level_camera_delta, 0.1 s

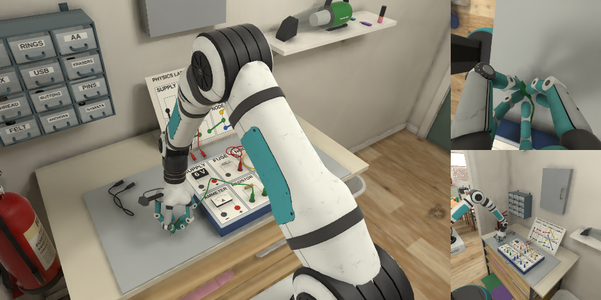R -137 770 598, -5 96 -29, 17 29 94, 36, tips 0 -26 133, 10 -1 140, 15 21 133, -15 21 133, -11 -2 140. Base. Camera 811, 1 63 77, 100 -1 0

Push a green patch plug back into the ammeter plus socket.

R501482500500500500501t500500500i490501494m500500500r500500500l509501495 B500500500
